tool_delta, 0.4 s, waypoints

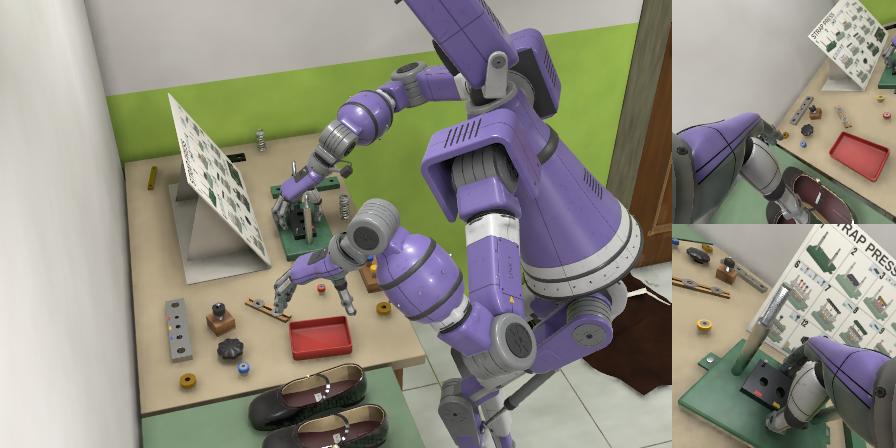R -122 1117 1534, 1 100 0, -97 1 -24, 63, tips 15 7 124, 24 85 125, 6 86 125, -10 40 62. L -63 927 1029, 0 100 0, 96 0 -28, 96, tips 15 12 123, 21 -106 124, 4 -106 125, -13 -107 122. Base. Camera 1155, -2 59 80, 100 3 0

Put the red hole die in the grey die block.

R500500496500500500501t500499500i500500500m500500500r500500503 L500500500m500500500 B500500500
